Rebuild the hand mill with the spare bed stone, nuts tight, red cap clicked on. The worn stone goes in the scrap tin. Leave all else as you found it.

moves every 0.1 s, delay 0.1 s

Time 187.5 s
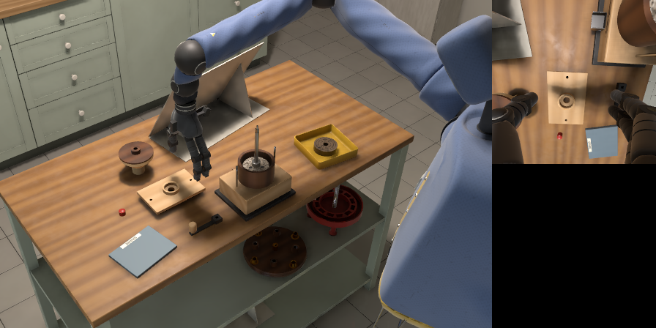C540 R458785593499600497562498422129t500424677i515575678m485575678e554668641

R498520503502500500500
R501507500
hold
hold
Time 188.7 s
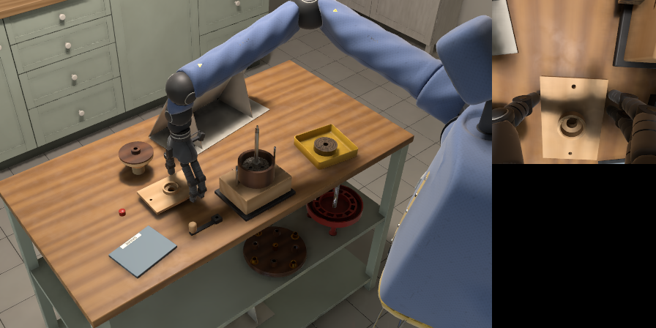C540 R455807595500600500562500422121t500428677i515572678m485571678e547682639

Rt500504501i500494501m500494501
Rt500512501i500489501m500489501
R501499499t500521501i500483501m500482501
Rt500525500i500481500m500480500
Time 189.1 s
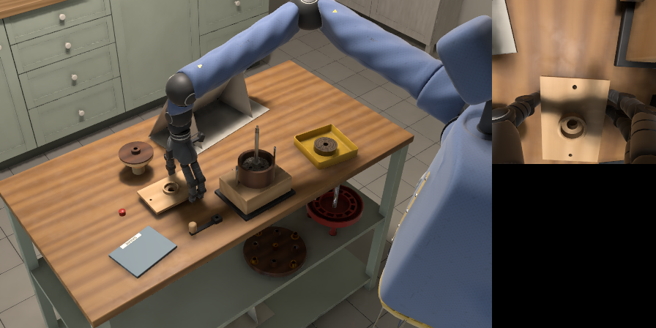C540 R455808595500600500562500422113t500432678i515567679m485567679e547682639

hold
Rt500527499i500480500m500479500
hold
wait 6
R501483499
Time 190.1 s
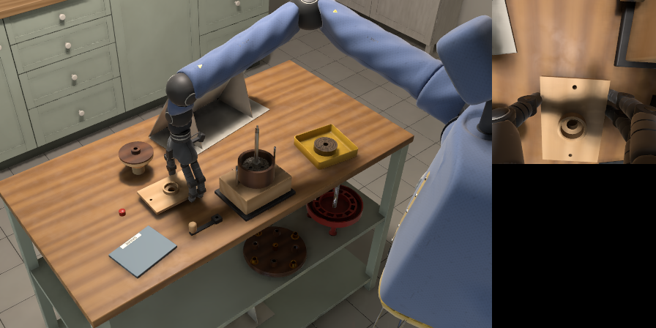C540 R455808595500600500562500422110t500433677i515565679m485565679e547682639

R501466499e504479497
R503448499
R507437498
R511433499
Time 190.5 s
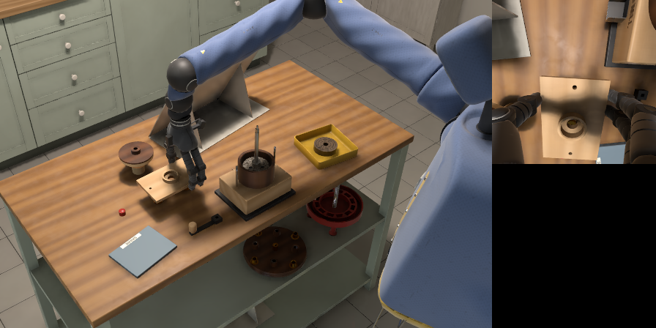C540 R456792595500600500562500422110t500433677i515565679m485565679e550674639

R516434500e519464502
R523436500e524464505
R529438500e528466507
R537444501500499499500
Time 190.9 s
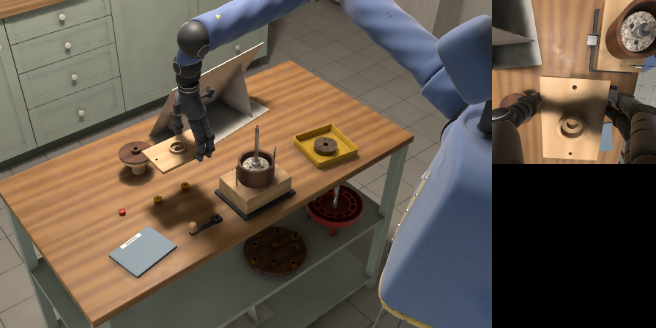C540 R464765595499600500562501422110t500433677i515565679m485565679e560657641

R543448501
R550454502
R555461503e545481521
R559470503e547486522
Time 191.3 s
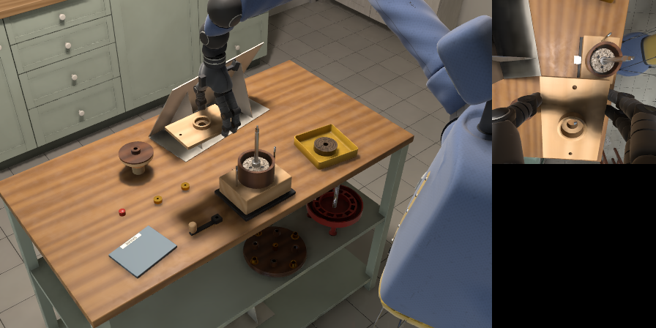C540 R484744597499600501563501422110t500433677i515565679m485565679e577645647

R561478503e549489522
R560489503e551485517
R557498502e548489516
R544508500e536495513
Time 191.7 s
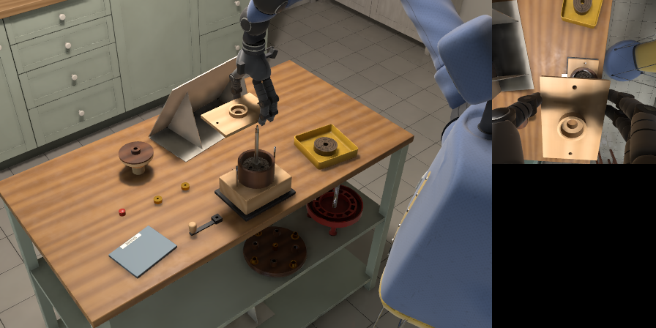C540 R509737599499600501563501422110t500433677i515565679m485565679e599638656

R528515500e523495506
R513513499e512493500
R504506499e507493498
R501501498500500500500e505493497
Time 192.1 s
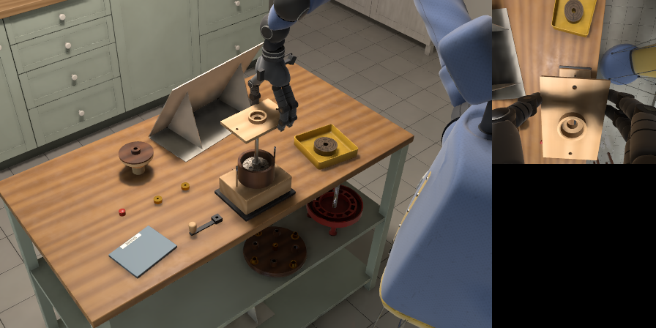C540 R520743599500600501563500422110t500433677i515565679m485565679e609634657

R501499498e505493497
Re504496499
hold
R500499499
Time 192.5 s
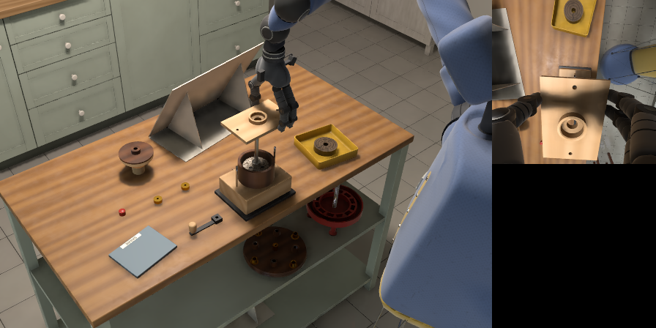C540 R520743599500600501563501422110t500433677i515565679m485565679e611631655

hold
hold
hold
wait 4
R501510497499500501500
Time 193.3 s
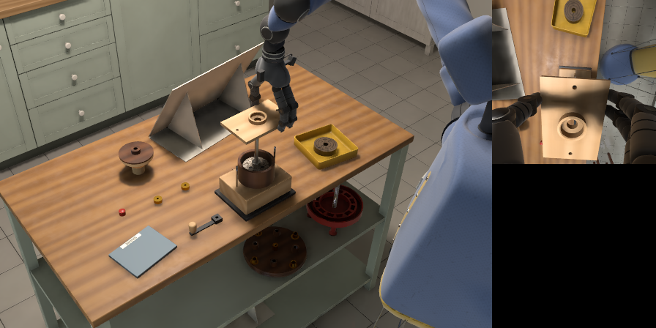C540 R520743599500600501563500422110t500433677i515565679m485565679e610631655

R501523497499500502500
R500536498499500502500e492521512
R500543498e489524512
R501543498499500501500e488525511
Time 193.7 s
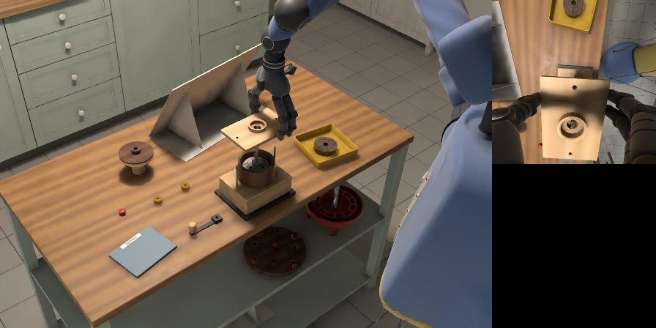C540 R520753599499600500563501422110t500433677i515565679m485565679e608636658

R501537498e490523510
R501527498e492518508
R501518498e495514506
R501508498
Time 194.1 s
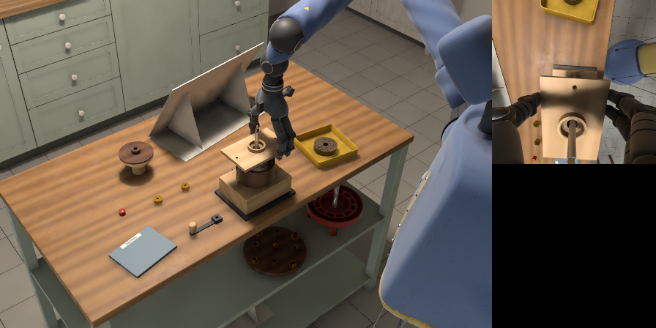C540 R520770599498600499563500422110t500433677i515565679m485565679e603644661

hold
hold
R500498499
hold
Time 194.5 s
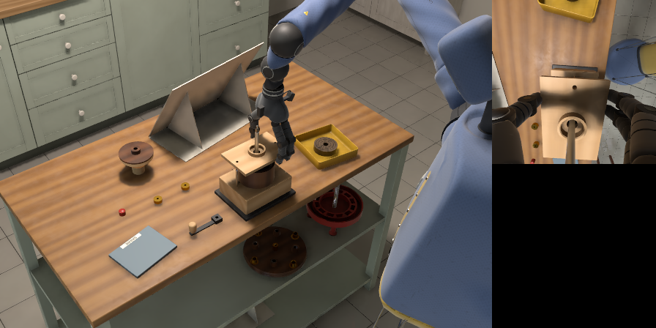C540 R520772599498600499563500422110t500433677i515565679m485565679e602646662

hold
R501499499
R501501498
R500503498
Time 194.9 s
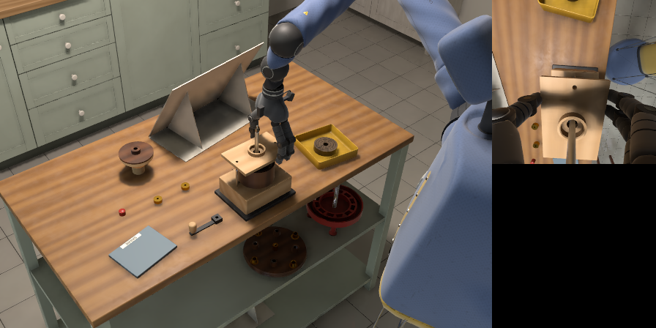C540 R520772599498600499563500422110t500433677i515565679m485565679e602646662

R500503499
R500504499
R501504498
R501504498
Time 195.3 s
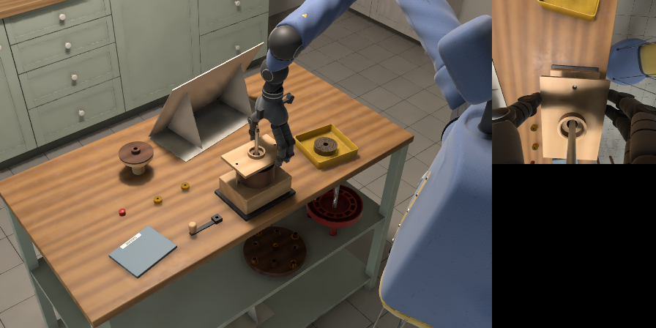C540 R520775599498600499563500422110t500433677i515565679m485565679e601647662

R500503499
R500503499
R501504499
R501504498
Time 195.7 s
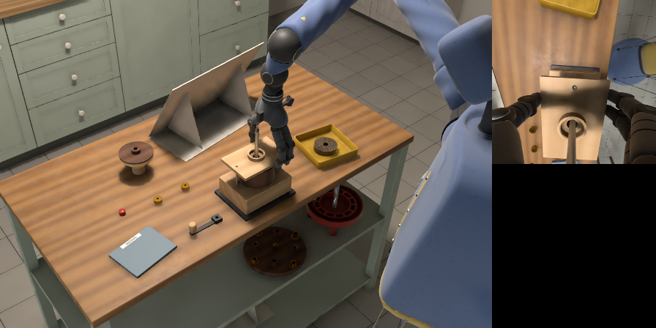C540 R520777599498600499563500422110t500433677i515565679m485565679e600649663

R500504498
R500503499
R501498499
hold
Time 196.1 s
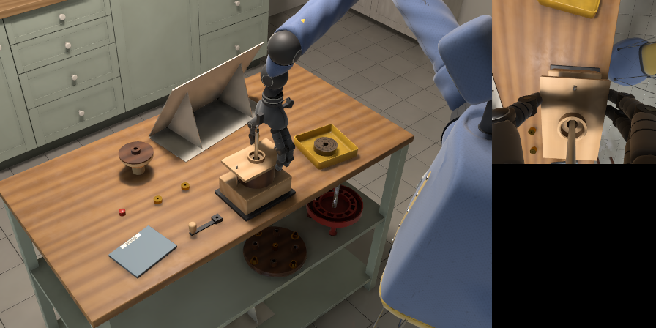C540 R520778599498600499563500422110t500433677i515565679m485565679e599650663

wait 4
Rt500522500i500483500m500482500
R500498498500501500500t500509500i500493500m500493500
R500497498t500499500i500501500m500501500
Rt500498500i500502500m500502500
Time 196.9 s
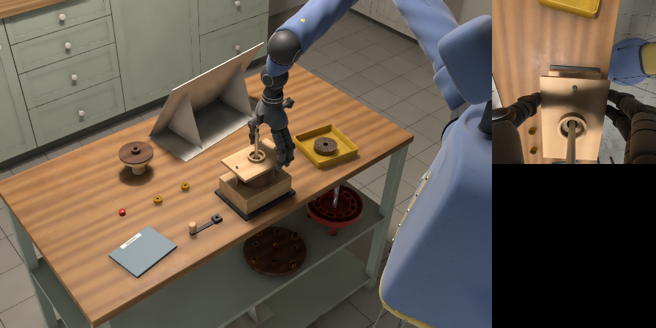C540 R520778599498600499563500422110t500433677i515566678m485566679e600650663

R500497499t500497500i500503500m500503500
R500495499t500497500i500504500m500504500
R500483498t500495500i500505500m500505500
R497471495i500503500m500503500
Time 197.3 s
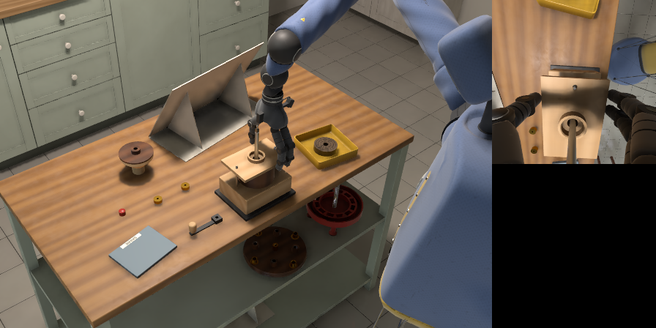C540 R520777599498600499562500422117t500429677i515569678m485569679e600650663

R485466485t500498500e494481486
R470468476t500507500i500497500m500497500
R455478471t500514500i500489500m500490500
R445489473501500499500i500489500m500490500
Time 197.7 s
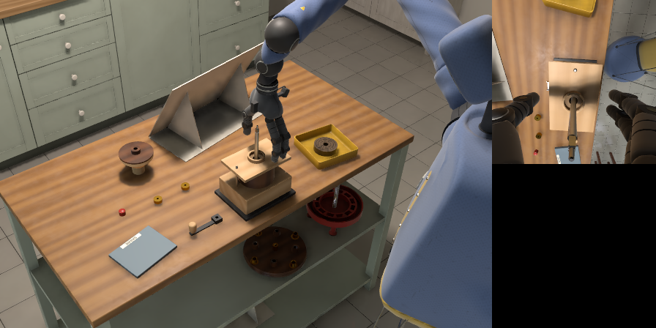C540 R513765594498600499562500422121t500427677i515571678m485571679e597642657

R440501481i500489500m500489500e449502469
R438510488i500489500m500489500e451508471
R440518498t500503500i500489500m500489500e455516475
R443525506501500501500t500505500i500489500m500489500e458522479
